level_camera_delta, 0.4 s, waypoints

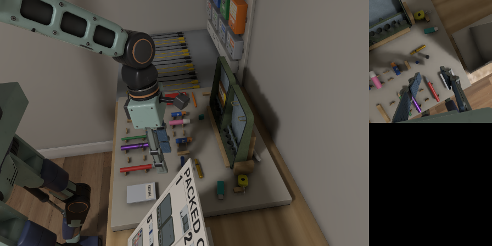R -71 516 439, 13 99 -11, -7 -10 -99, 62. Base. Camera 618, -2 68 73, 100 4 0

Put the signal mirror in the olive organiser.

R471517443510481532500 B500500500
